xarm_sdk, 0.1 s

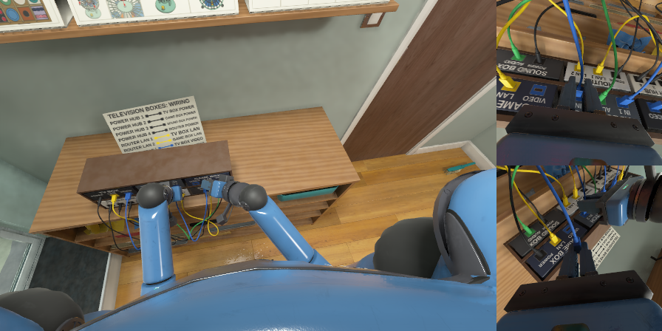R 428 78 203, 56 62 -54, -11 71 70, 10. L 451 212 114, 42 0 -91, 0 100 0, 17. Base. Camera 96 -12 834, 52 -9 -85, -17 -99 0
right.set_servo_cartesian([427.8, 77.8, 203.0, 127.8, 27.8, 157.9])
right.set_gripper_position(89)
left.set_servo_cartesian([450.9, 212.2, 114.0, -179.9, 24.7, -179.8])
left.set_gripper_position(152)
base.move(0.0, 0.0, 0.0)

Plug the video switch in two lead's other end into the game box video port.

right.set_servo_cartesian([428.9, 77.7, 202.4, 127.9, 27.7, 157.9])
right.set_gripper_position(0)
left.set_servo_cartesian([458.5, 212.0, 113.8, -179.9, 25.0, -179.8])
left.set_gripper_position(0)
base.move(0.1, 0.0, 0.0)
